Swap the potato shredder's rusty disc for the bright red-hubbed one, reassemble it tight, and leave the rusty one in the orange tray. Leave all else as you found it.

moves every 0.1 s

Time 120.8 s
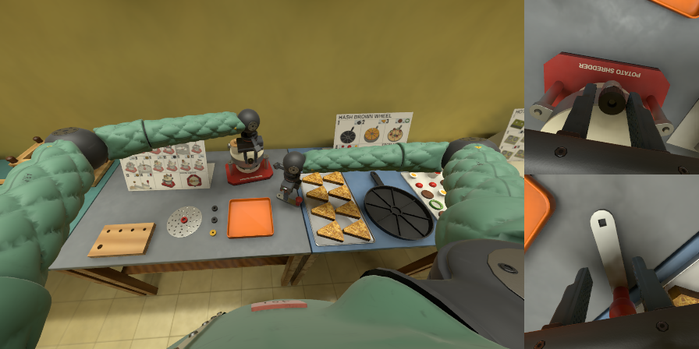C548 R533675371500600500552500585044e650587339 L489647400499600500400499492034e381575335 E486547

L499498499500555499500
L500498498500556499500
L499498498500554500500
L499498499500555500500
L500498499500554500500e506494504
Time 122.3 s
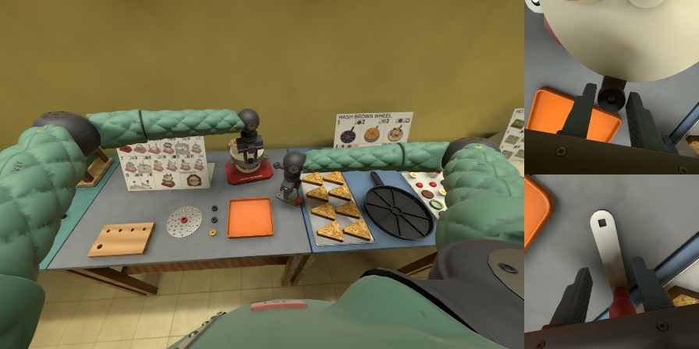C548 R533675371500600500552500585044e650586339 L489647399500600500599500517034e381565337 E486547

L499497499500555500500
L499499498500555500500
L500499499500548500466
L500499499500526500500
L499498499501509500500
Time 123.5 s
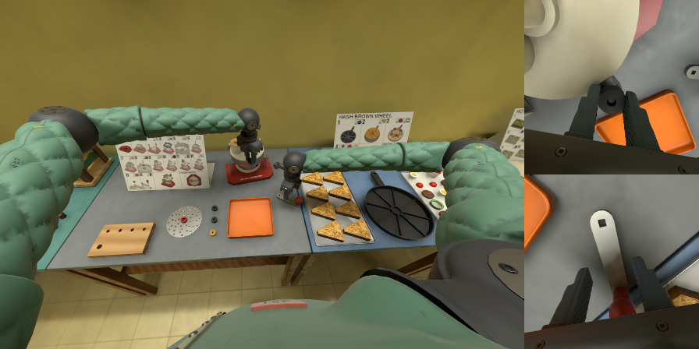C548 R533675370500600500552500585044e650586338 L489647400500600500584500446026e382563337 E486547

L500498497500445500500
L500498497500445500500
L500498497500445500500e505505502
L500498497500445500500
L500498497500444500500
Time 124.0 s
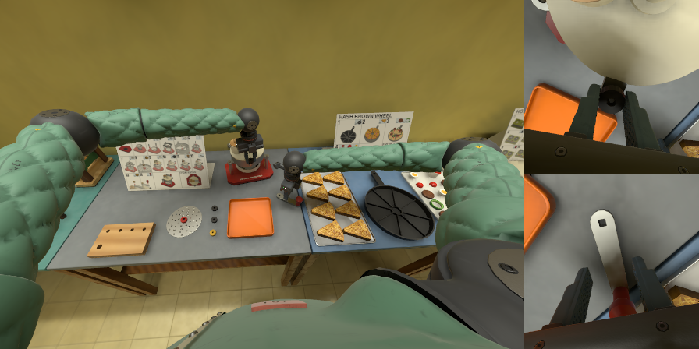C548 R533675370500600500552500585044e651586338 L489647400500600500591500542026e381565337 E486547

L500498497500444500500
L501498497500445500500
L501498497500444500500
L501498497500444500500
L500498497500443500500
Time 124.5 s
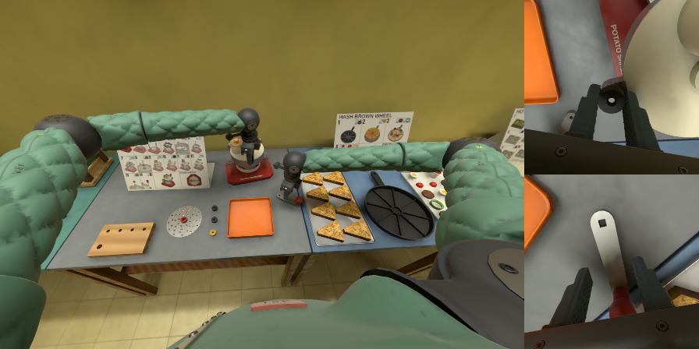C548 R533675370500600500552500585044e651586338 L489647400500600500512500599026e381568336 E486547

L500498497500444500500
L501498497500444500500e505509501
L501498497500445500500
L501498497500443500500
L500498498500444500500
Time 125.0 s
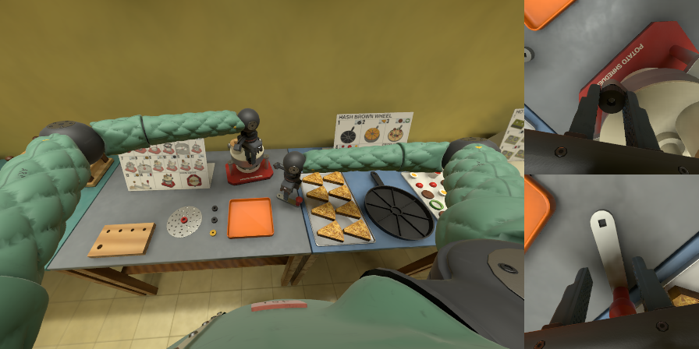C548 R533675370500600500552500585044e651586338 L489647399500600500421500561026e381572335 E486547

L500498498500445500500
L500498498500444500500e505509501
L500498498500444500500
L500498498500445500500
L500498498500444500500
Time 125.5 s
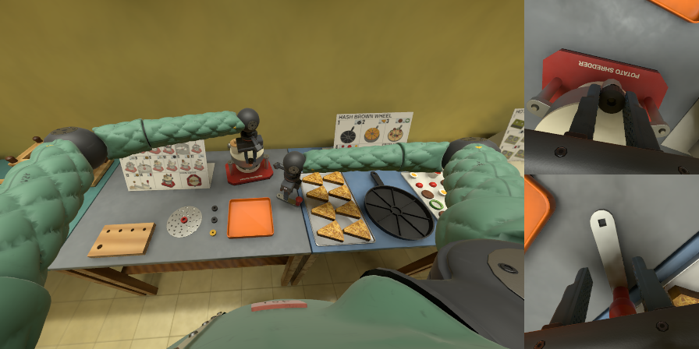C548 R533675371500600500552500585044e650586339 L489647400500600500403500476026e381576335 E486547

L500498497500443500500
L500498497500445500500
L500498498500444500500
L500498497500445500514e506510501
L500498497500459500508
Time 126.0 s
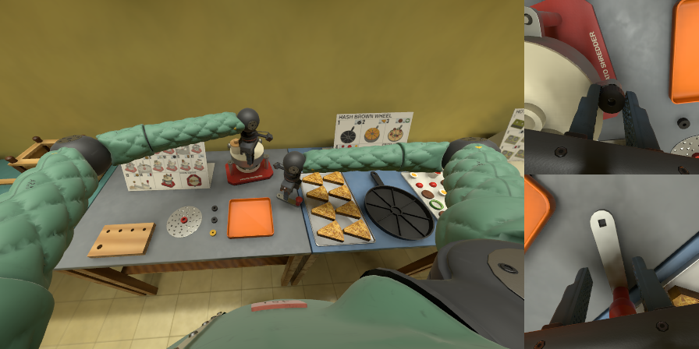C548 R533675370500600500552500585044e650586339 L489647400500600500480500402026e381581334 E486547

L500498497500480500500
hold
hold
L499499500500514500500
L499499500500536500500
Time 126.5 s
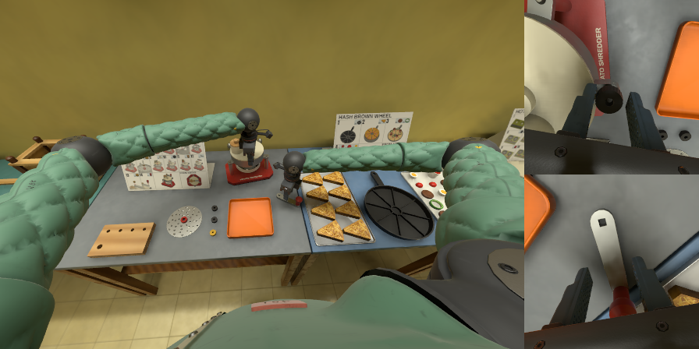C548 R533675371500600500552500585044e650586339 L489647400500600500489500401034e381581334 E486547

L499498499500550500500
L499497498500554500500
L500497498500555500500
L500499498500555500500
L499499499500554499500
